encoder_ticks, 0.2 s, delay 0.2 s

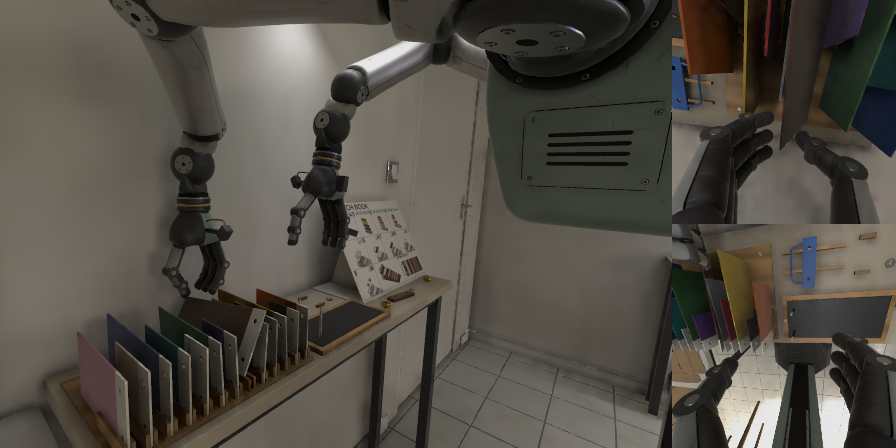R joints 123 12 -127 108 -42 22 -85, 485 1 1038, -1 17 -99, 3 -98 -17, 108, tips 0 -63 145, 23 62 147, 0 62 147, -23 62 147. L joints 99 21 -121 72 -66 17 57, 631 180 942, 0 -1 -100, -8 100 -1, 24, tips 0 22 145, 23 -20 146, 0 -20 146, -23 -20 147. Torso joints 799. Base. Camera 28 496 1166, 63 -77 -14, -77 -64 5
3449,2179,598,3272,1574,2299,1080,108,0,-63,145,23,62,147,0,62,147,-23,62,147,3178,2282,671,2863,1300,2242,2698,24,0,22,145,23,-20,146,0,-20,146,-23,-20,147,799,0,0,2048

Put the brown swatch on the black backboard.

3449,2179,598,3272,1574,2299,1080,108,0,-64,144,23,62,146,0,62,146,-23,62,146,3145,2279,665,2844,1322,2227,2689,24,0,22,145,23,-20,146,0,-20,147,-23,-20,147,799,0,0,2048
